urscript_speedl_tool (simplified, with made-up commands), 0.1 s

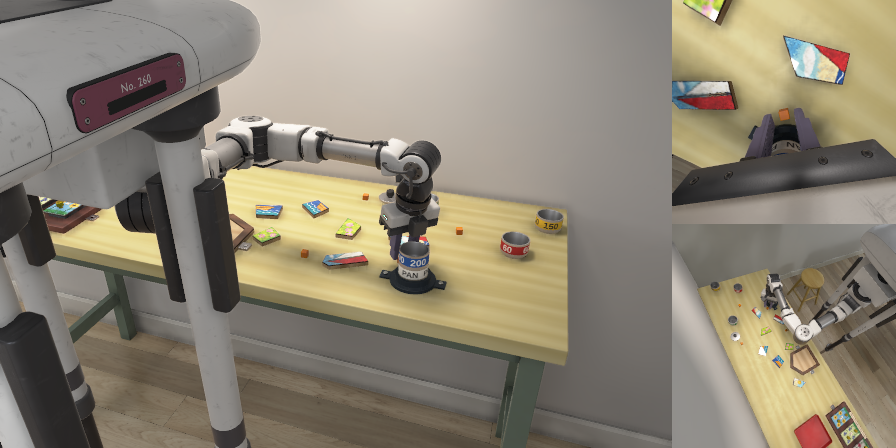R 134 629 998, -8 98 17, 92 0 40, 29. Base. Camera 663, -1 49 87, 100 1 0

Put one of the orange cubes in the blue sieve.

speedl(in_tool([-0.007, -0.001, 0.042, 0.00, 0.00, 0.00]), a=5)
rq_move(187)
set_base([0.000, 0.000, 0.00])
